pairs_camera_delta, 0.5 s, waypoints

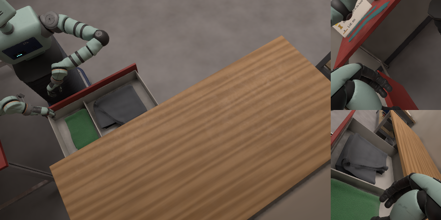R -646 30 1285, 4 39 92, 100 -4 -2, 26, tips 13 20 104, 17 59 105, 3 58 105. L -658 -109 1405, 4 39 92, 83 -52 19, 26, tips 13 -20 104, 18 -59 105, 3 -59 105. Base. Camera 1424, -3 -40 -92

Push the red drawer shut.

R: position x=-1 y=-1 z=-1 rotation rx=-0.1 ry=+0.0 rz=+0.0 thumb thumb_x=+0 thumb_y=+0 thumb_z=+1 index index_x=+0 index_y=+1 index_z=+0 middle middle_x=+0 middle_y=+0 middle_z=+0 | L: position x=+0 y=-1 z=-1 thumb thumb_x=+0 thumb_y=+0 thumb_z=+0 index index_x=+0 index_y=+0 index_z=+0 middle middle_x=+0 middle_y=+0 middle_z=+0 | base forward=+1 left=+0 turn_left=+0.0
